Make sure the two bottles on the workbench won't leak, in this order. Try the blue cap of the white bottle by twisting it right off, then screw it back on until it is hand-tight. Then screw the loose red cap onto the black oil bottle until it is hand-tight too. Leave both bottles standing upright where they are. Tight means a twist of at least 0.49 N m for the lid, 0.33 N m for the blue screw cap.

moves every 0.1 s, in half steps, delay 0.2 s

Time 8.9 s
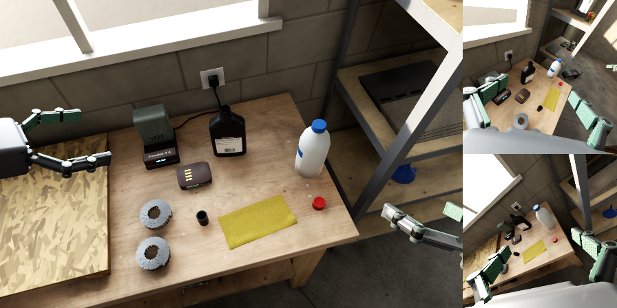C556 R578639307468554578593534514138e587672204 L427618342569550552562495422138e332649274

hold
R500504500 L500504500
R500514500e501504487 L500514500e486500495
R500528500e502512481 L500528500e478506493
R500544500e503524477 L498544500e473518490
R498556500e497536478 L498556500e475532490
R498562500e493544479 L498564500e477540491
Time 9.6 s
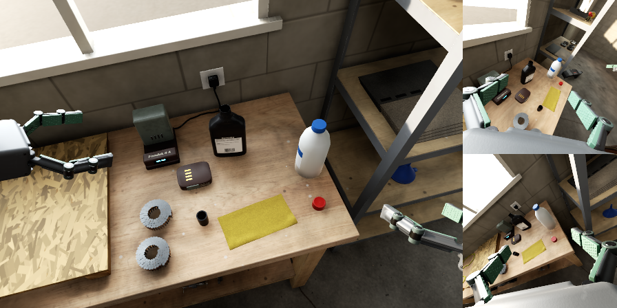C556 R578642307468555577593534514138e587674202 L427622342569550552562495422138e330650273

R498560500e494544483 L500560500e482542494
R500554500e497542488 L500556500e485540498
R500552500e498542490 L500552500e488540501
R500550500e498542492 L498550500e488540503
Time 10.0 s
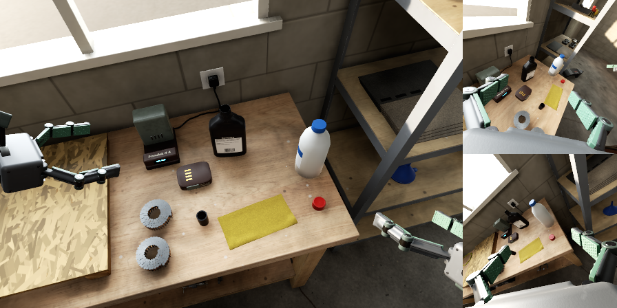C556 R578652307468554577593534514138e586681198 L427632342569550552562495422138e326657272

R500554500e498544490 L500554500e488544503
R500552498e498544492 L500554500e489544505
R500554500e496546493 L500556500e486546503
R500554500e496544493 L500554500e487544505
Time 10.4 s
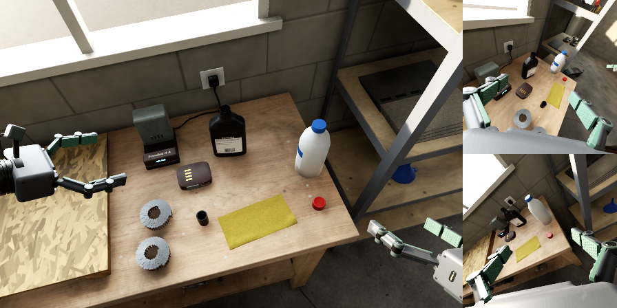C556 R578661307468554577593534514138e585688197 L427641342569550552562495422138e324664272

R500556500e494544491 L500556498e486544503
R500554498e493542489 L500554498e486542503
R500550498e495538489 L500548498e487538505
R500540498e500532490 L500538498e488532509
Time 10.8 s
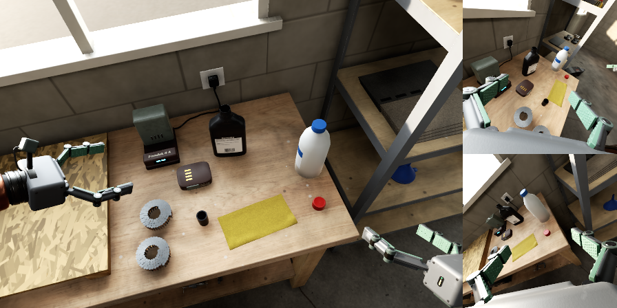C556 R578671307468554578593534514138e584696195 L427650342569550552562495422138e322671273

R500526498e502518491 L500524498e489518507
Re502506493 L500510498e493504504
hold
hold
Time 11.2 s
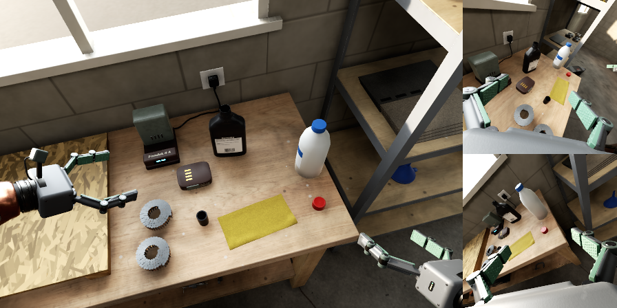C556 R578677307468554578593534514138e584700194 L427657342569550552562495422138e320675274

hold
hold
R500500500
R500500500500500500460 L500498500
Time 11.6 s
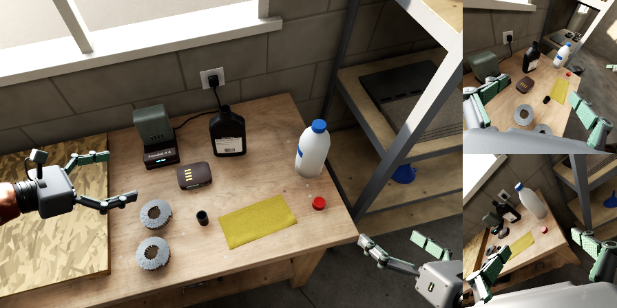C556 R578677307468554578593534514138e584700193 L427656342569550552562495422138e320675274

R501502504498502500460 L506490501500498500500
R500504510497506503460 L516476504500496500500
R501510520495514505460 L535452508501492498500
R504516532491522506460 L551426514503488497500
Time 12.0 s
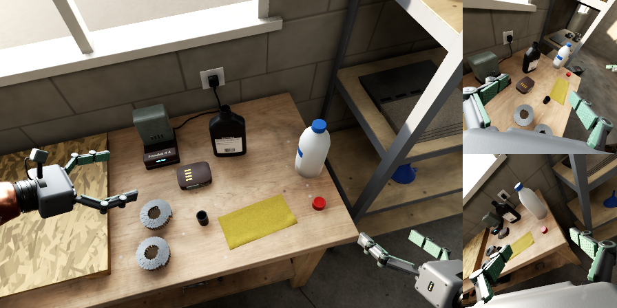C556 R578677308469555577593535512122e585699194 L428654343568550553563495423138e320674275

R506522548488530509460 L570402518503484497500
R507528562484538512460 L579386522505480497500
R508534574483546516460 L586376522505478497500
R507536581484552518500 L588374522505476497500
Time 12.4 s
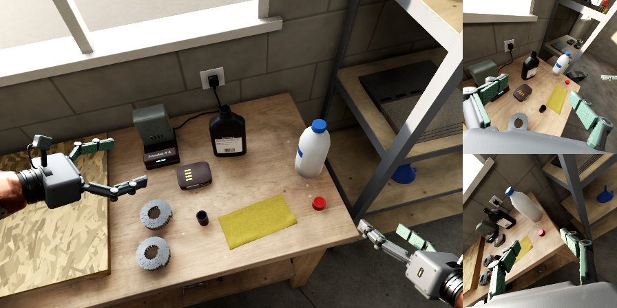C556 R579681316480559578591541493086e588695195 L440638346564548560570495429138e328660286

R508538582484556520500 L588372522505476497500
R508538584484556520500 L588372522505476497500
R508538584485558522500 L588372522508478498500
R509538586485558522500 L588372522508478498500
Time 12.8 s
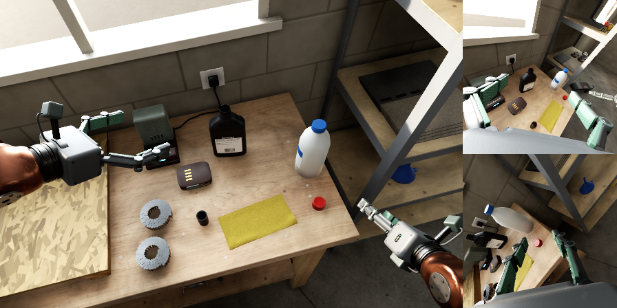C556 R581687329495565576580548465059e595687203 L453619349557545569578496438138e344639297

R509538586487558522500 L588372522508478498500
R509538586487558522500 L586372522507476496500
R506536585489558521500 L586370522507476496500
R508536584489560523500 L586376522508478498500
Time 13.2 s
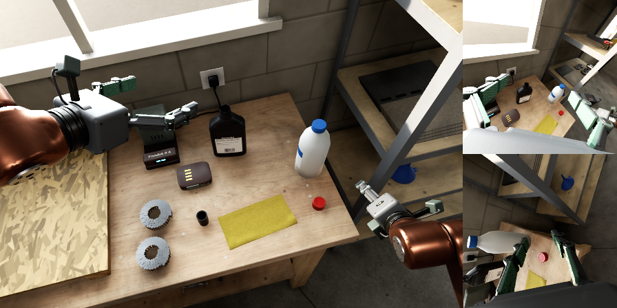C556 R582694343510571570557553438059e603677221 L468598353548542577586497448138e364617300

R506536585491560523500 L583394521508480498500
R506538585493560522500 L581424521508484498500
R506538585493560522500 L575478521508492498500
R506536583493560522500 L569530520506500499500
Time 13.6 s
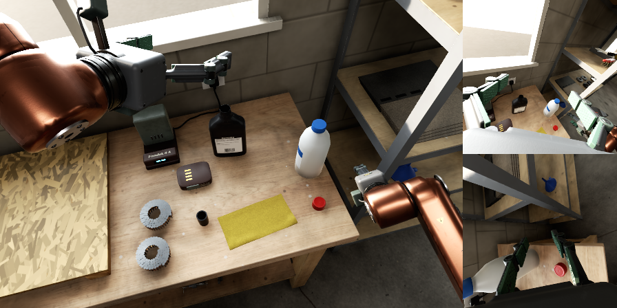C556 R584701360524578558520554419059e606668242 L484578357538539584592498460138e384601296

R503524578496558524500 L561584520506508499500e520552532
R495510571496554524500 L558618519505514497500e503580545
R486490559496546526500 L558638517503518497500
R479472548494540526500 L559644514504518499500
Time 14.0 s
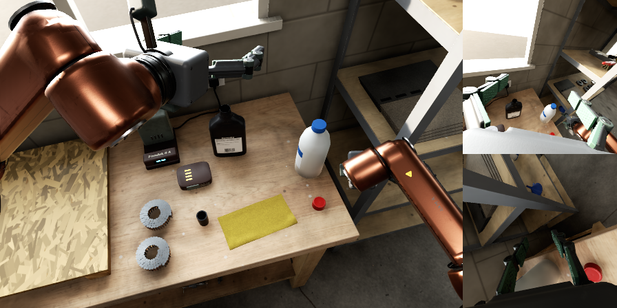C556 R584706373530583546485552416059e603655262 L495592360541536584590498456138e391605299

R468450537493532529500 L557644515502518500500
R460434528491526529500 L559644512502518500500
R449422521488520528500 L557644515502518500500
R446414515486518526500 L557644513504518499500
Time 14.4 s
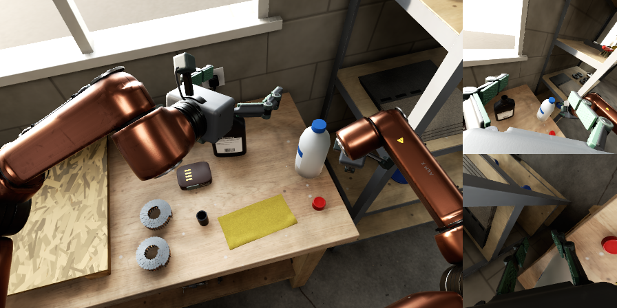C556 R579698379524590536461543419059e599652275 L505616363550535580585499448138e390621306

R444410514484516527500 L555644515504518499500
R446410513483518525500e458492580 L557644513503518497500
R444410514481518523500e454470579 L557644515501516498500
R444410514480518519500e449454578 L557646515501516498500
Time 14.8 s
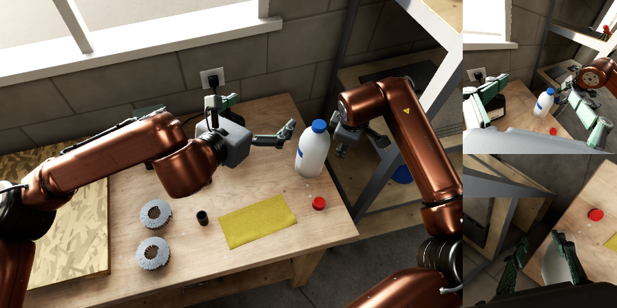C556 R571685381514595527449531420059e593652288 L514637366557533575580499440138e392637310

R444404514480518517500e442444576 L557642515502516500500e515558502
R445406511479520515500e440440573 L557644513504518499500e520590499
R447412511481518513500e439428562 L557644513504518499500e526594496
R451420512480518511500e441414545 L555644515501518498500e531602492
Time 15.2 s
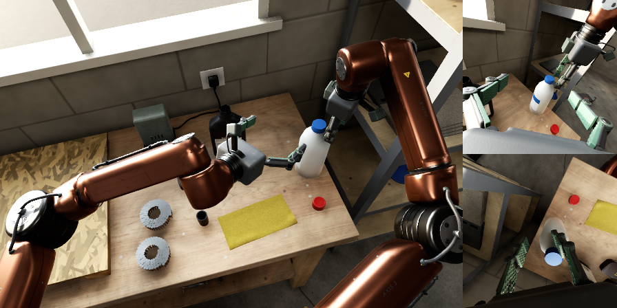C556 R562670384506599514438514423059e584644302 L524662368564532570574500433138e395651311

R459430510483514508500e448410531 L551632514501516498500e531580490
R468440506487514505500e455420519 L544614510501514498500e531564490
R478458503493510504500e468442512 L533586508502510500500e527544491
R486474501494506501500e479462505 L522558507502506500500e519530493
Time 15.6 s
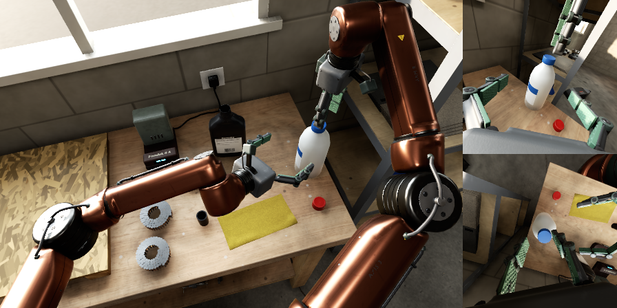C556 R554657386501600502430502429059e574630309 L534687371571530563567499425138e401666309

R492486502 L511530503
hold
R498496499
hold
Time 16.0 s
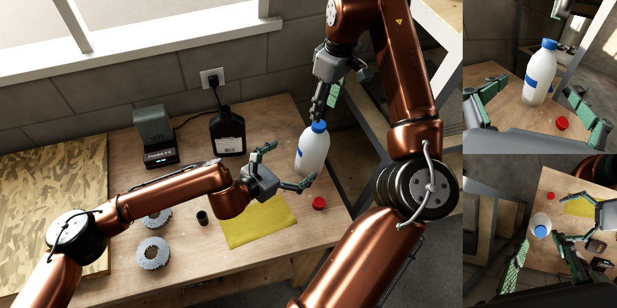C556 R553654386500600500428500430059e571625310 L536692371572529562565500424138e403670309

L500500500
hold
R498502499 L505502503
R498506499 L513504511
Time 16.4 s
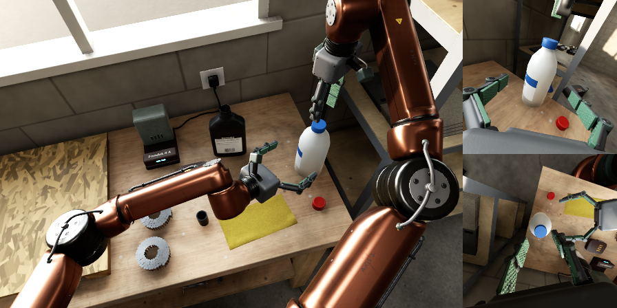C556 R553654386500600500428500430059e571625310 L536693372572530562565500424138e403670309

R498514499502500501500e510498491 L533512527
R500520498e512500491 L555522548
R500526498e514502488 L568528559500502500474
R500528498500500500500e510506491 L570530559
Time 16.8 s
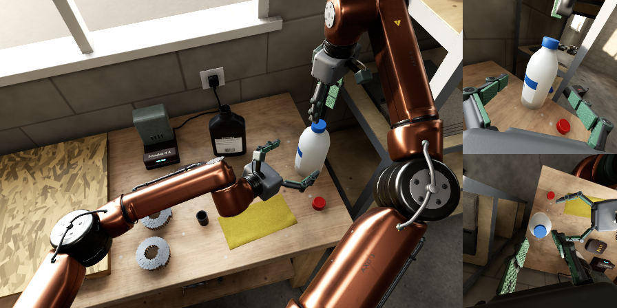C556 R553656386500600500428500430059e572625308 L541695375572530562565500424138e410669308

R498526499 L556522550
R496520499 L537512534
R497512497 L520502522
hold
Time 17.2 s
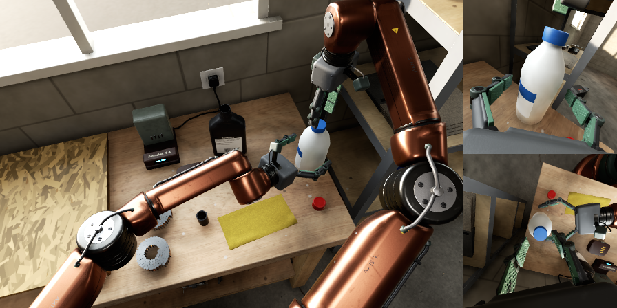C556 R553661386500600500428500430059e574626307 L551699384573530561564500424117e427664303

hold
R498500500
L500498498500498500460
hold
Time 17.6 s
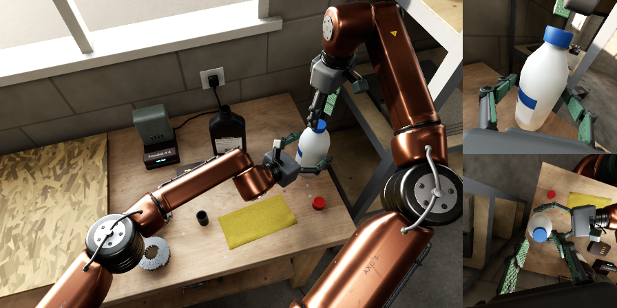C556 R552662386500600500428500430059e574626307 L552699386573530562565500424112e430663302

hold
R500498498
hold
hold
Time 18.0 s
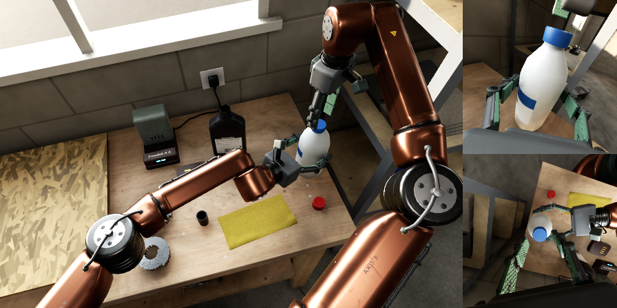C556 R552662386500600500428500430059e574626307 L552699385572530562565500424088e430663302

hold
hold
hold
hold
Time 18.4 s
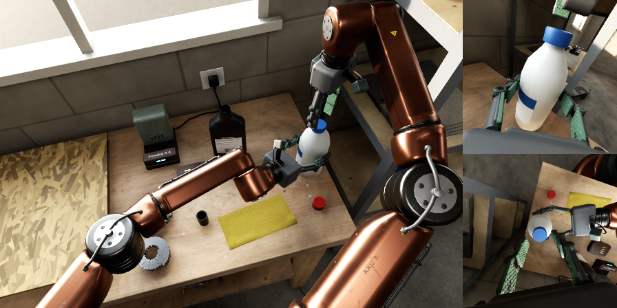C556 R552662386500600500428500430059e574626307 L552699385572530562565500424086e430663302

L500500500
hold
hold
hold
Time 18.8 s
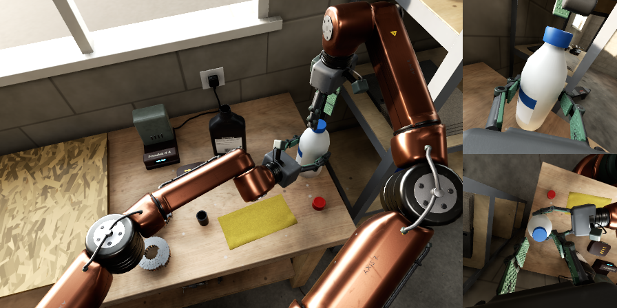C556 R552662386500600500428500430059e574626307 L552699385572530562565500424084e430663302

R500508500500500500496
R500518500
R500532500
R500538498
R500536498
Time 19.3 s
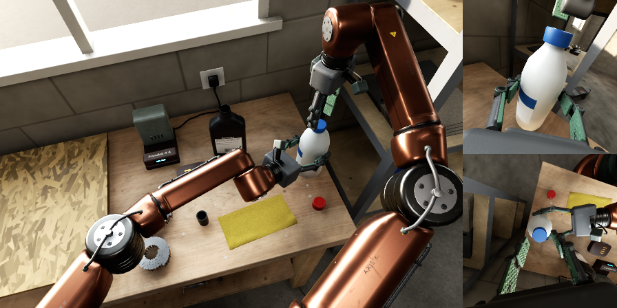C556 R552664386500600500428500430055e575627307 L552699385572530562565500424084e430663302

R500528498500500500472
hold
hold
hold
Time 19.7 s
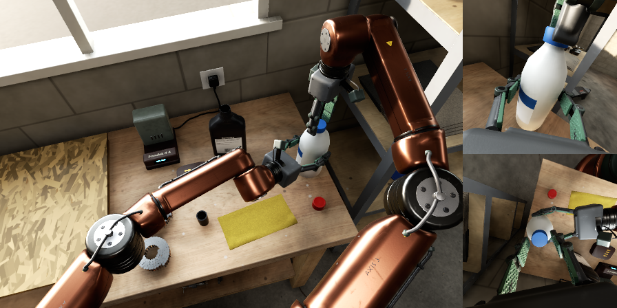C556 R553670385500600500428500430045e576629306 L552699385572530562565500424084e430663302

hold
hold
hold
hold
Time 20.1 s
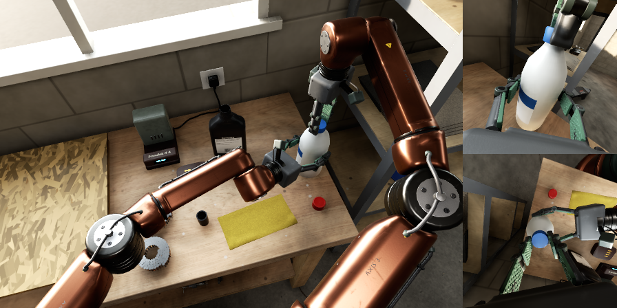C556 R553670386500600501428500430038e576629306 L552699386572530562565500424084e430663302

hold
R498500499498490500500
R498500499498478500500
R498498499500458500500
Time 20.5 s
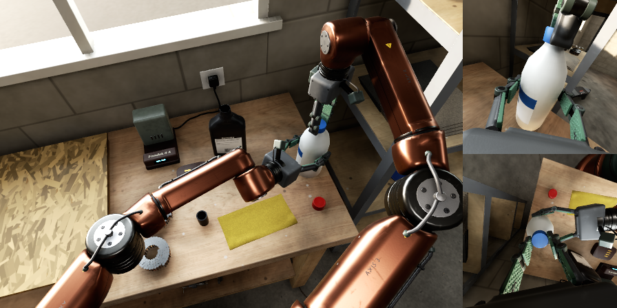C556 R553670386500600500429500430038e576629306 L552699386572530562565500424084e430663302

R498498499500436500500
R497498497498408500500 L499500496500504500500
R497498497498388500500
R497498497500376500500
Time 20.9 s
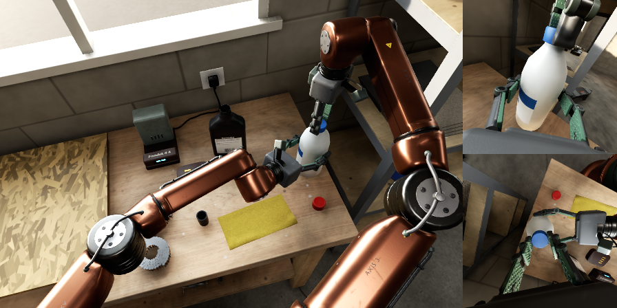C556 R553670386500600501446501416038e576630306 L552699386571530563566500425084e430663302

R497498497500372500500
R497496497500374500500
R498496499498374499500
R498496499498374499500
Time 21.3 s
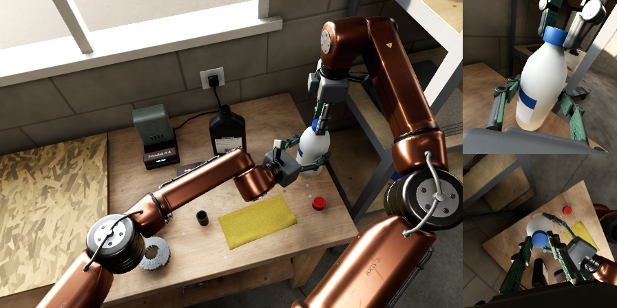C556 R553670386500600501513501401038e577630306 L552699386573529562565500424084e430663302

R497496497500372498500
R497496497500374500500
R497496497500374500500
R498496499500374498500e498496500
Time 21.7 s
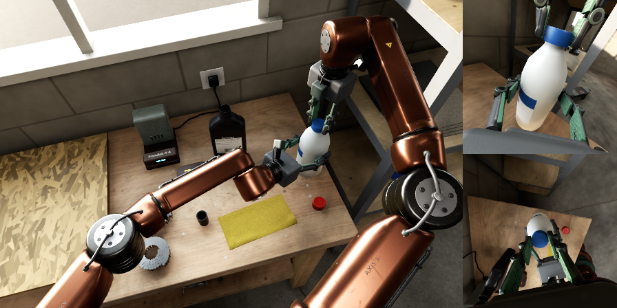C556 R553669386500600500576500435038e576630306 L552699386573529562565500424084e430663302

R498494499500374498500
R498494499500374498500
R500494498500374500500
R500494498500374500500
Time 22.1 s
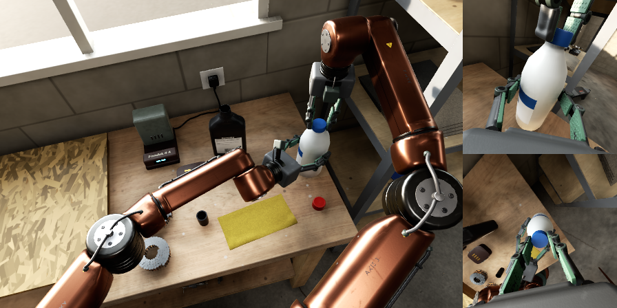C556 R553669386500600500600500502038e576630307 L552699386573529562565500424084e430663302

R497494497502374500500
R497492497502374500500
R498492499502374500500
R498492499502374500500
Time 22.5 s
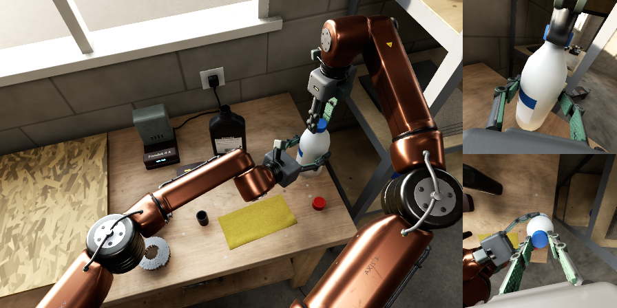C556 R553669386500600500573501568038e576631307 L552699386573529562565500424084e430663302

R498492499502376500500
R498492499502376500500
R498490499502374501500e501494498
R498490499500374502500e501494496
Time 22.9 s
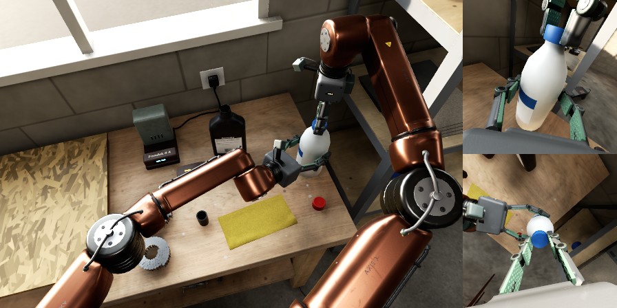C556 R553669386500600499500501600038e576631307 L552699386573529562565500424084e430663302

R498490499500374502500e500492498
R498490499500374502500
R498490499500378502500
R498490499500396502500
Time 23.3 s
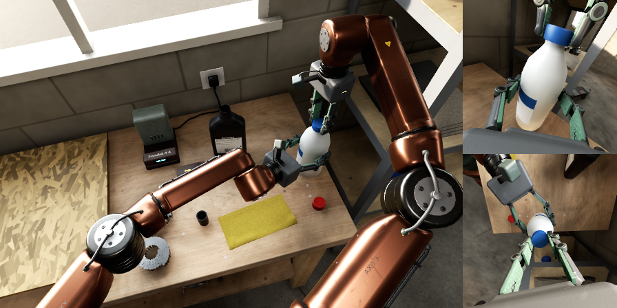C556 R553669386501600499440501580038e576630307 L552699386572529562565500424084e430663302

R500496498500418500500
R500502498500450500500
hold
L500500498
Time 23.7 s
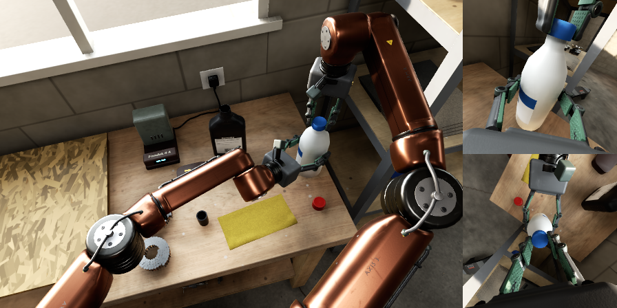C556 R552668386500600500405500531038e576630307 L552699386572530562565500424084e430663302

hold
hold
R500490500
R500480500
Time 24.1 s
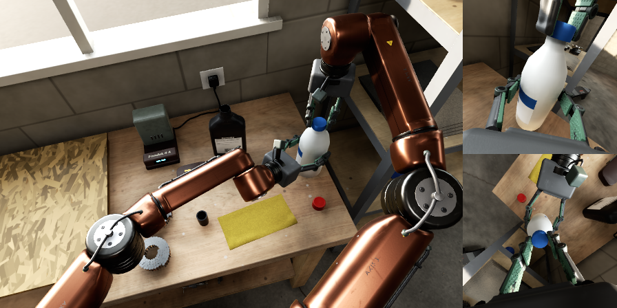C556 R552668386500600500404500528038e576630307 L552699386572530562565500424084e430663302

R500466500
R500458498
R500456498
R498460499
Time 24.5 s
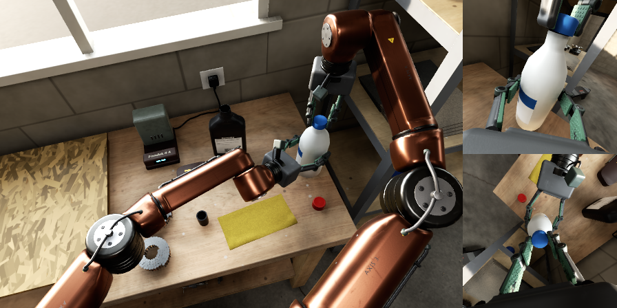C556 R553665386500600500404500528038e575629308 L552699386572530562565500424084e430663302

R498478499
R498498499501500498500
R499520494515500494500
R498534490527500491500
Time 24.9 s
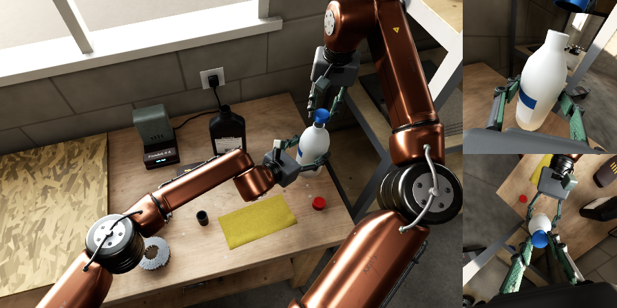C556 R552659386500600500404500528038e573627308 L552699386573530562565500424084e430663302

R499534488531500492500
R497528488526498496500
R497518495
R498512500506500501500
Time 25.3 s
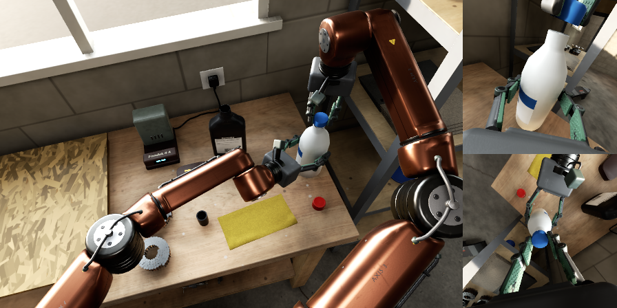C556 R552664384505599514404501528038e582628299 L552699386573530562565500424084e430663302

R501506506
R502502510
R502502510496500501500
R500502510492500502500
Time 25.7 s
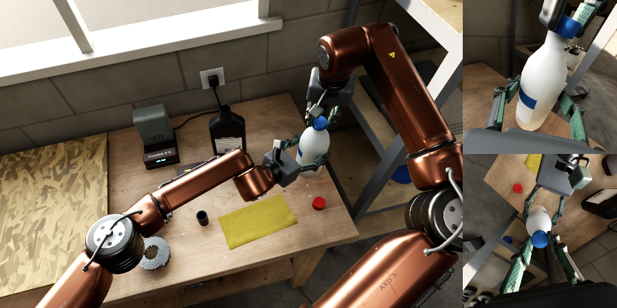C556 R552666384505598518404499528038e583629298 L552699386573530562565500424084e430663302

R502504510484500504500
R502506510479500505500
R502508508477500506500
R501510504481500505500
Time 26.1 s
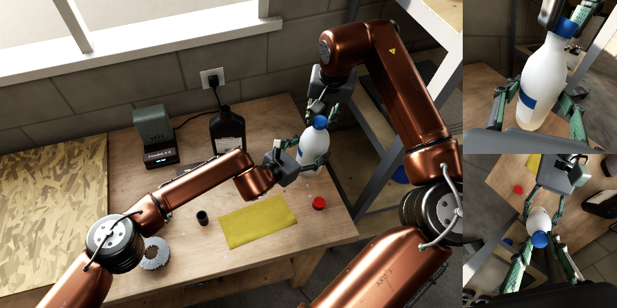C556 R553666385503599511404499528038e579630303 L552699386572530562565500424084e430663302

R500508498
R499504496496500499500
hold
hold
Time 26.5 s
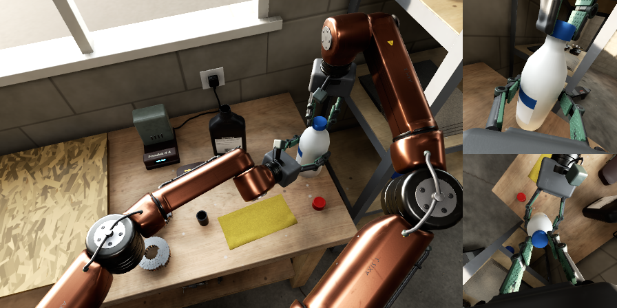C556 R553668386500600500404500528038e576631307 L552699386572530562565500424084e430663302

R498498499
hold
hold
hold
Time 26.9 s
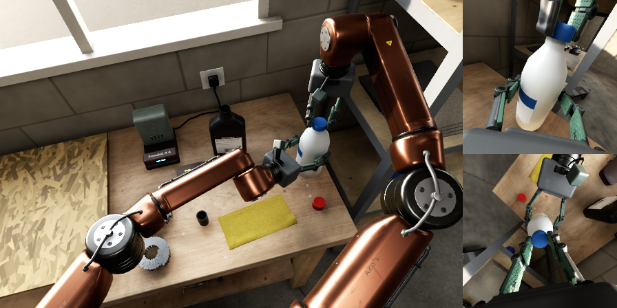C556 R553668386500600500404500528038e576630307 L552699386573530562565500424084e430663302

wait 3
R500504498
R500510498500502500500
R500510498500520500500
R500506500500542500500
R498502499500574502500
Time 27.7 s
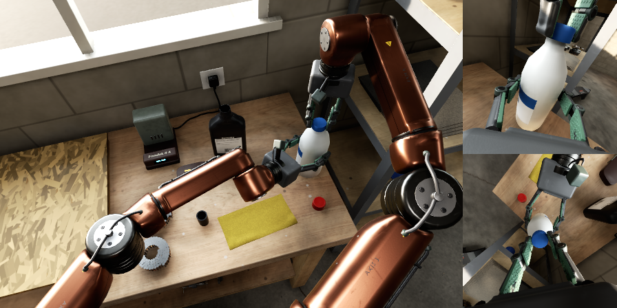C556 R553669386501600500405501530038e576631307 L552699385573530562565500424084e430663302

R498502500500600502500
R500502498500616502500
R500504498500622502500
R500504498500624502500
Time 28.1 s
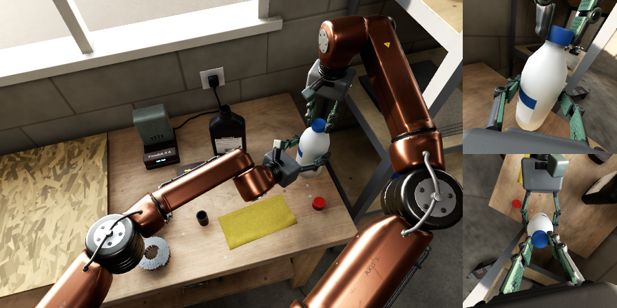C556 R552669386501600500431501572038e576631307 L552699385573530562565500424084e430663302

R500504498500624502500
R500504500500624502500e503496495
R500504500502624501500
R500504500502626501500
